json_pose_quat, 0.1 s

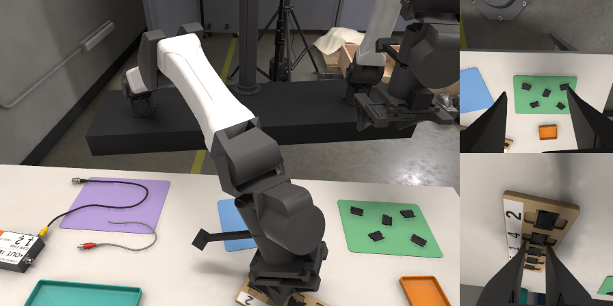R 576 -20 19, 32 40 -86, -87 49 -9, 25. L 333 213 168, 3 1 -100, 4 100 1, 75. Camera 813 -111 513, -77 5 -64, 7 100 -1
{"right": {"position": [0.576, -0.020, 0.019], "rotation": [0.248, -0.495, 0.828, 0.092], "gripper": 0.025}, "left": {"position": [0.333, 0.213, 0.168], "rotation": [0.016, 0.019, 1.000, 0.005], "gripper": 0.075}}

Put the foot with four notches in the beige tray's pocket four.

{"right": {"position": [0.576, -0.021, 0.020], "rotation": [0.247, -0.493, 0.829, 0.090]}}
